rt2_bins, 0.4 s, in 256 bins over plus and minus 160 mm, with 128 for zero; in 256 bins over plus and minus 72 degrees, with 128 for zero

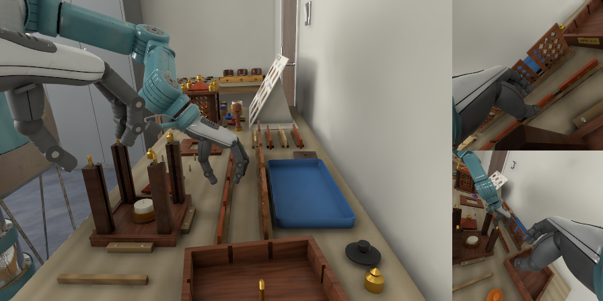R 423 -206 1058, 2 36 -93, 74 62 26, 47, tips 15 16 124, 24 78 126, 6 78 126. L 527 86 880, 9 0 -100, -100 0 -9, 34, tips 16 -22 124, 24 -71 125, 6 -71 125. Base. Camera 590 -494 1153, -9 94 -34, 100 8 -5

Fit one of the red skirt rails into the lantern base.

0 128 128 128 128 128 128 129 128 128 128 128 128 128 128 128 128 129 129 107 128 128 128 194 128 124 128 128 132 128 128 132 128 128 128 128
